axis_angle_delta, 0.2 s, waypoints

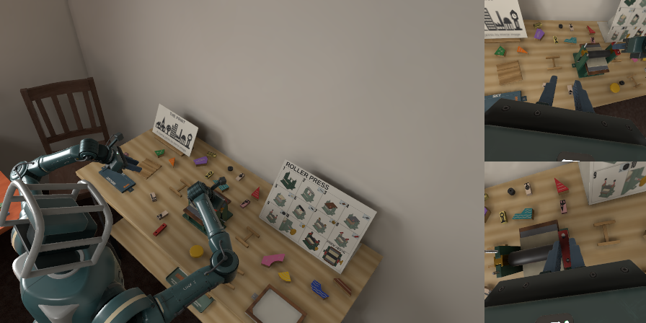R 618 -26 153, 57 0 -82, 1 -100 1, 17. L 452 276 280, 66 -25 -71, -35 -94 1, 32. Base. Camera -66 -662 1298, 57 44 -69, 65 -76 5

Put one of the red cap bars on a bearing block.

right position: 0.0 0.0 -0.5; gripper: 0.0
left position: 0.0 0.0 0.0
base: 0.0 0.0 0.0
